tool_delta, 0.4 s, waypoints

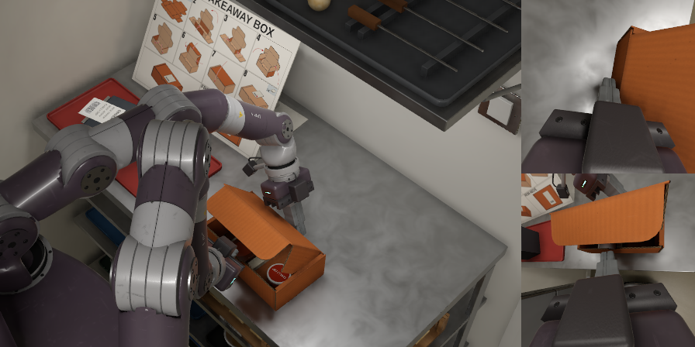R -63 1180 840, 24 70 67, 78 27 -56, 0. L 72 1263 962, 23 88 -42, -75 -12 -65, 0. Base. Camera 1311, 0 75 66, 100 0 0

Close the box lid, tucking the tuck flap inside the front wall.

R498500521476519491505 L500500500500500500504 B500500500
